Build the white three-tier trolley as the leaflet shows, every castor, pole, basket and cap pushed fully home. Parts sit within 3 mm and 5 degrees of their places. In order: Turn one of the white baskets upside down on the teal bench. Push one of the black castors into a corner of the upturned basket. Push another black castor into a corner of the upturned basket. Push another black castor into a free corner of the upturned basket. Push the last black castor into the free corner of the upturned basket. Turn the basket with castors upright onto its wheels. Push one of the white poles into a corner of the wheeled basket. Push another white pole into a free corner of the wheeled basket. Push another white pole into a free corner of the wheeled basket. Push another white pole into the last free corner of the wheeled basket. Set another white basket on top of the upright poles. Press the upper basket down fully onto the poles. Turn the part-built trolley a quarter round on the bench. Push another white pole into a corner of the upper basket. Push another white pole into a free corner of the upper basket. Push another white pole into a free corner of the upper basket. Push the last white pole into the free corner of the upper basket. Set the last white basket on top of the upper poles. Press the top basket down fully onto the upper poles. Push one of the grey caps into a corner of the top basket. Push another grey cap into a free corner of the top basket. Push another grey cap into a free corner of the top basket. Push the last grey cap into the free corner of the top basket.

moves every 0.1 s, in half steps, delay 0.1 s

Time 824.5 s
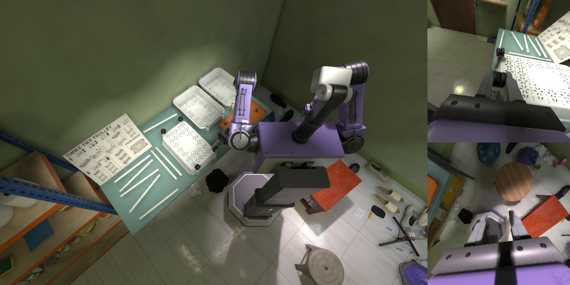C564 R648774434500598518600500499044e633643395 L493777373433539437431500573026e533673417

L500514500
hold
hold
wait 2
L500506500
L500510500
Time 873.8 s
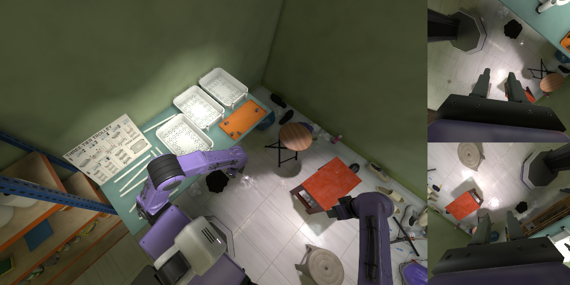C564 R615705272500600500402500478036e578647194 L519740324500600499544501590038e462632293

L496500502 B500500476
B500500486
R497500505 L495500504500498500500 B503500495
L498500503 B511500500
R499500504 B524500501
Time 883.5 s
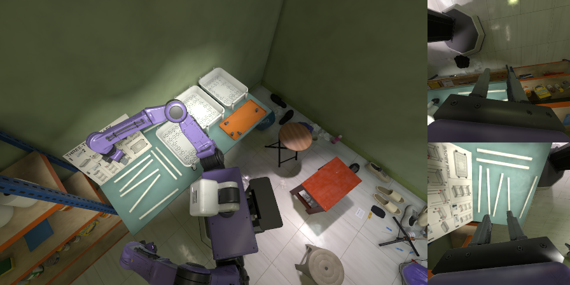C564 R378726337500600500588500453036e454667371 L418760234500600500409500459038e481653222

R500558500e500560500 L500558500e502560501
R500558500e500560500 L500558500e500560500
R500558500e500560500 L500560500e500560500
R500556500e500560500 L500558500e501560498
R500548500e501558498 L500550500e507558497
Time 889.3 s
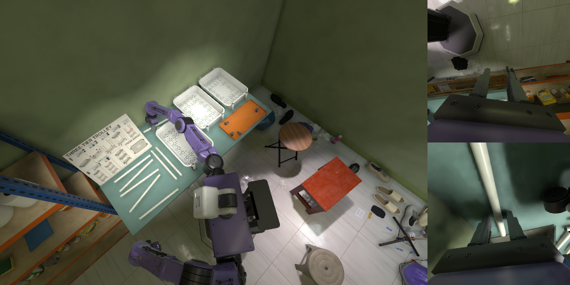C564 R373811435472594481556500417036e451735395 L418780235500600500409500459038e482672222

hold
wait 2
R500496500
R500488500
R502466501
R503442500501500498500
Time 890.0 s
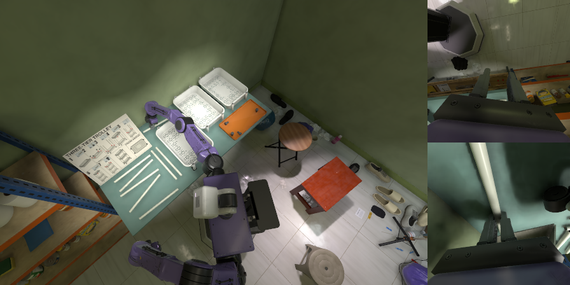C564 R373811435472594481556500417013e451735395 L418780235500600500409500459038e482672222

R506422499503500495500
R510412502509500491500
R519420504514498483500
R527430507523498475500
R536444508530496468500
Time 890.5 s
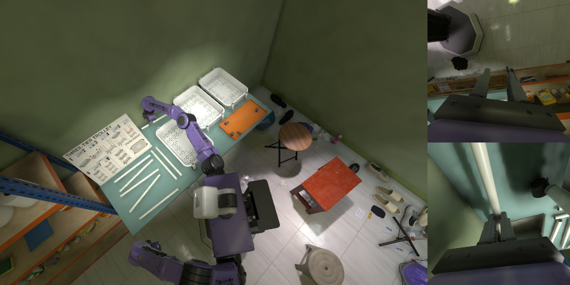C564 R375797436476596485556501417013e455728397 L418780235500600500409500459038e482672222

R544450511534496463500
R547456513535496461500e499458487
R550458516536496459500
R550460516536496459500
R552460517536494459500
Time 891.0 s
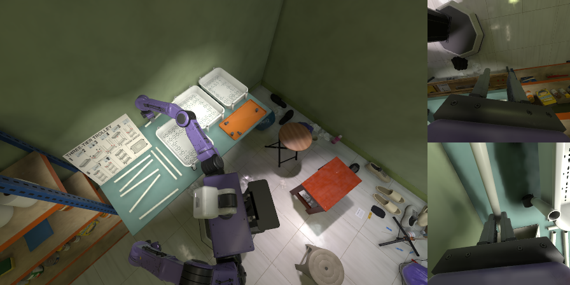C564 R383788438499600506559505420013e456719395 L418780235500600500409500459038e482672222

R550458516534496458500
R550458516534496458500
R549458517533496457500
R547458516533496457500
R546460515533496457500
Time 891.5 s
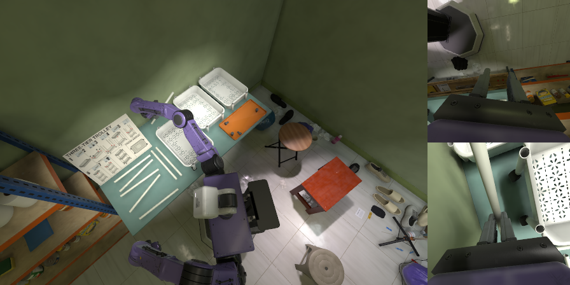C564 R392781441524593528563507423013e453712391 L418780235500600500409500459038e482672222

R545458517533496457500
R543458518533496457500
R542458517533498457500
R541458519533498457500e472496473
R538458519533498457500
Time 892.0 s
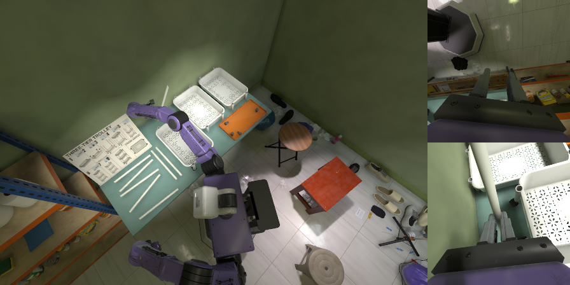C564 R400773444546575546566505425013e448708385 L418780235500600500409500459038e482672222

R535456520533498457500
R534456521533498457500
R531456522532500459500
R528458522529500462500
R521466519525500468500
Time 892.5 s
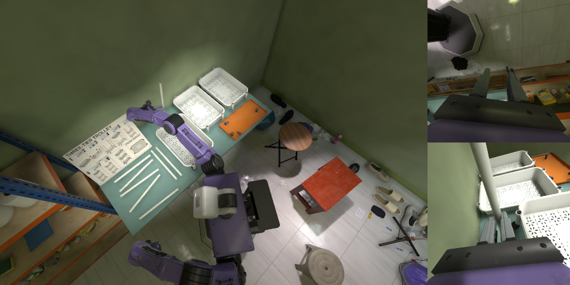C564 R407765448563549560568502427013e443709380 L418780235500600500409500459038e482672222

R516474516519500477500
R508486510512500484500
hold
hold
hold
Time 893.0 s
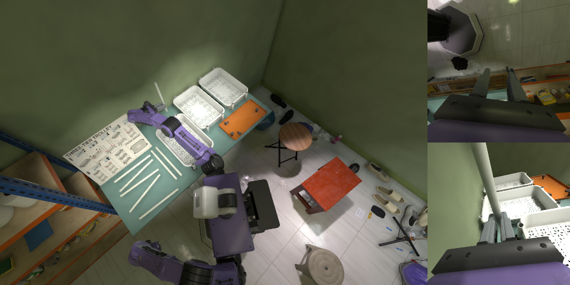C564 R409761451569534564568500427013e439711377 L418780235500600500409500459038e482672222

hold
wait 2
R515500496
R531502490
R553504484e542448510
R568504477e551440514
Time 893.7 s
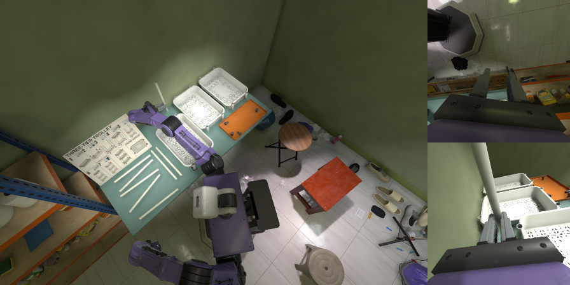C564 R411762451569533564568500427013e440710378 L418780235500600500409500459038e482672222

R573506476
R569506478
R554508482
R539508486
R523508492
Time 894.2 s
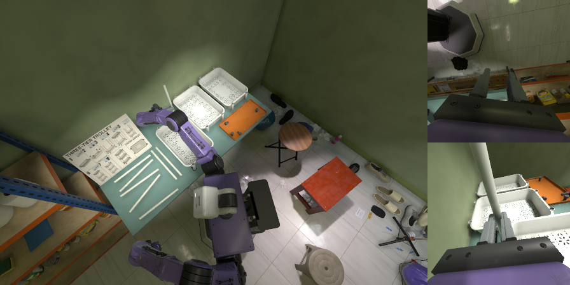C564 R423763447569534565569500427013e448700379 L418780235500600500409500459038e482672222

R512510496
R506514499
R503518500
R501522498
R500522500
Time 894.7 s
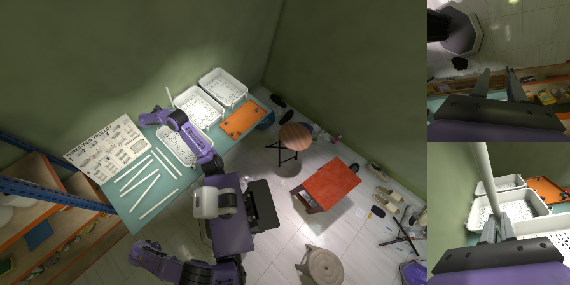C564 R425765446569533564568500427013e449699380 L418780235500600500409500459038e482672222

R500520500
R500520500
hold
R499520502
R500520503495500504500
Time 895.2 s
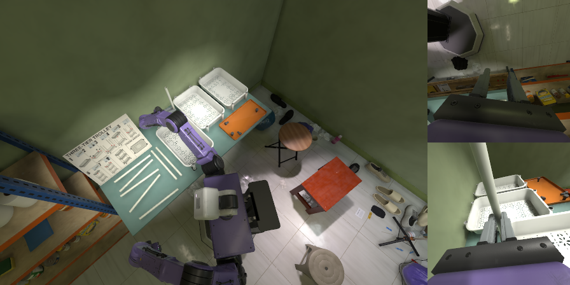C564 R425766446569531565568500427013e448700379 L418780234500600501409500459038e482672222

R500520503
hold
hold
hold
R500526503
R500532503
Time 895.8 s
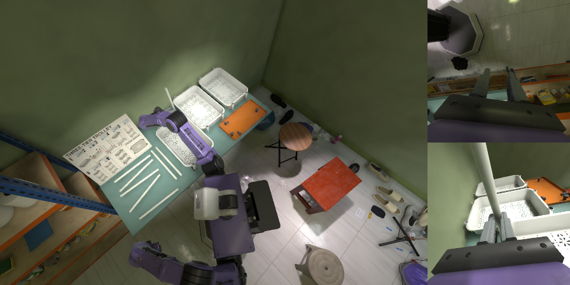C564 R425766445569531565569500427013e447700379 L418780234500600501409500459038e482672222

R502540504
R504550505e506516516
R504556508
R502544511 L497498508
R504536505
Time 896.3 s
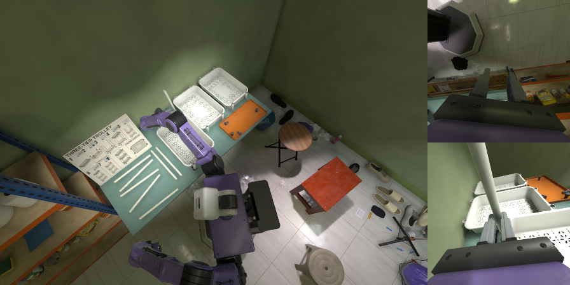C564 R426770446569531565569500427013e447702380 L418780234500600500409500459038e482672222

R503534502
hold
hold
hold
hold
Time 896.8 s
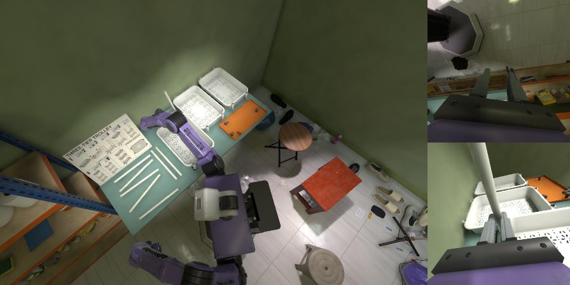C564 R426770446569530566569501427013e446703380 L418779234500600501409500459038e482672222

R500518503
R499506502
R499492502
R497482500
R498480499
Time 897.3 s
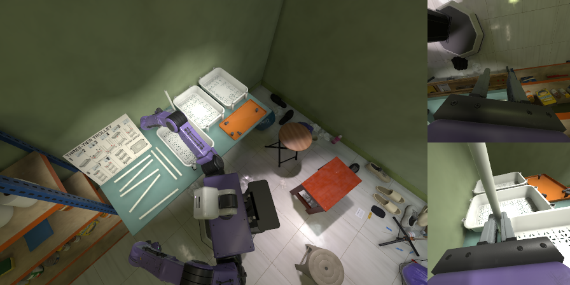C564 R426770446569533565568500427013e447702380 L418779234500600500409500459038e482672222

hold
hold
hold
hold
hold
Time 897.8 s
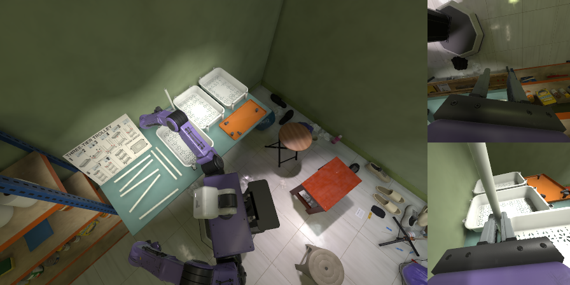C564 R426768446569534564568500427013e449700380 L418779234500600500409500459038e482672222

hold
hold
R501504498
R500508500
R500514500
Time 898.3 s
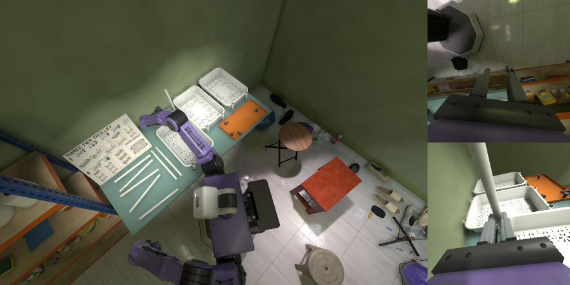C564 R426768446569534564568500427013e449700380 L418779235500600500409500459038e482672222

R500514500
hold
R501506498
hold
hold
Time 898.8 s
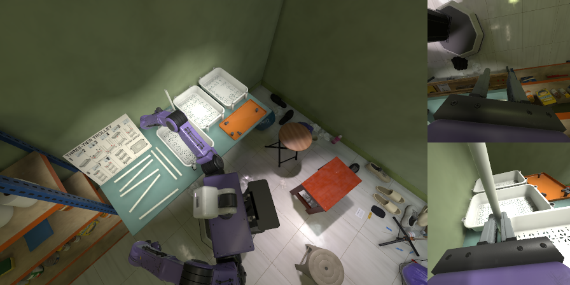C564 R426770446569534564568500427013e448701380 L418779235500600500409500459038e482672222

hold
hold
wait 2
R500500500
hold
hold
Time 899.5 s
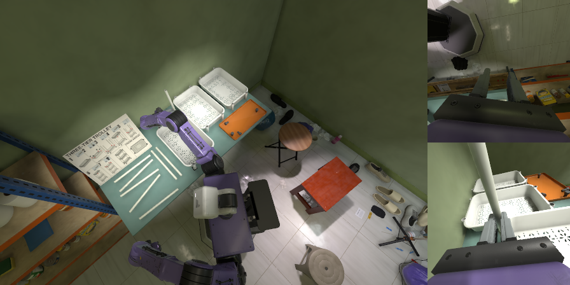C564 R426770446569534564568500427013e448701380 L418779234500600500409500459038e482672222

R500498500
hold
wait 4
R500498500
hold
hold
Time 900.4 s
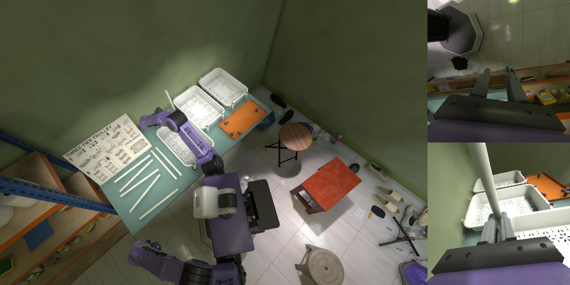C564 R426770446569534564568500427013e448701380 L418779235500600500409500459038e482672222

hold
hold
R500498500500500500500
R502498501498500503500e513498509
R503498502497500505500
R503500502494500508500
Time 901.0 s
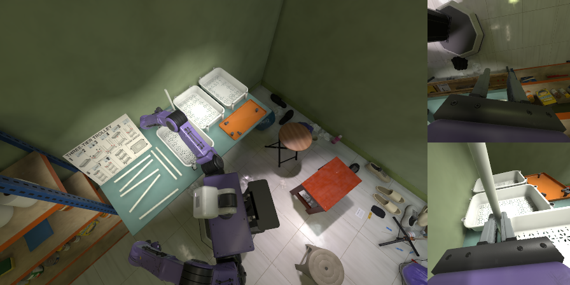C564 R426770446569534564568500427013e448701380 L418779235500600500409500459038e482672222

R504500501494500508500
R504500501493500507500
hold
hold
R500498500499500502500
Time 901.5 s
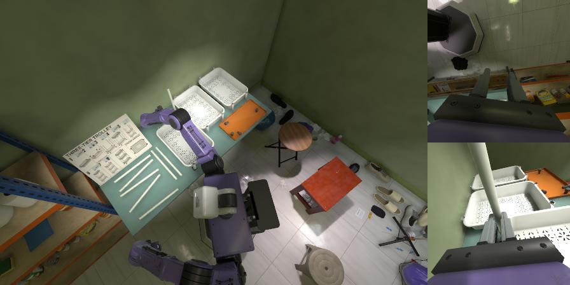C564 R426770446567540563568500427013e452700382 L418779235500600500409500459038e482672222

hold
hold
hold
hold
R501504498
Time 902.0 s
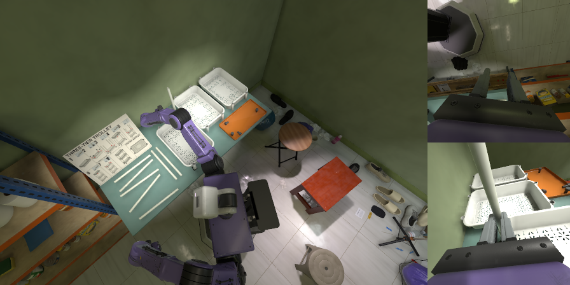C564 R426770446567541562568500427013e452700382 L418779235500600500409500459038e482672222

R501508498
R503516500
R502526501
R503534502
R504542505
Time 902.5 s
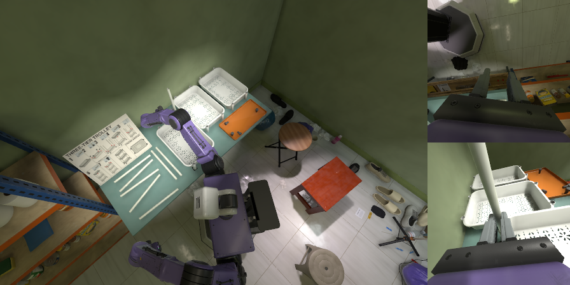C564 R426771446567539563569501427013e451700382 L418779234500600500409500459038e482672222

R504544505
R503544507
hold
hold
hold
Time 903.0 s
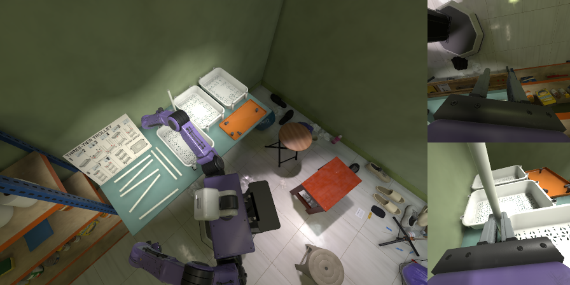C564 R427773446567538564569501427013e449702382 L418779234500600501409500459038e482672222

hold
hold
hold
R500520503
R500506503e514492508
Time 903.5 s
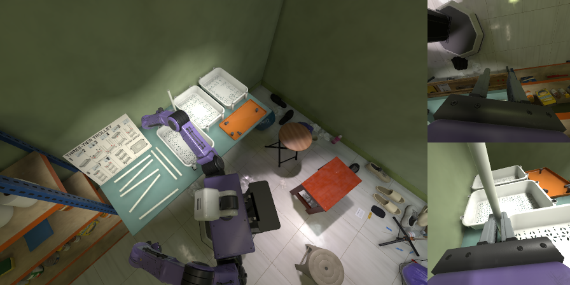C564 R427773446567538564569501427013e449703382 L418779234500600501409500459038e482672222

R500494500e518486505
R498484499
R500482497
hold
hold
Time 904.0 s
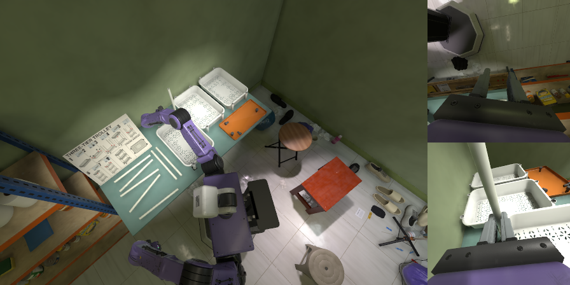C564 R426772447567541562568500427013e452700383 L418779235500600500409500459038e482672222

hold
hold
hold
hold
hold
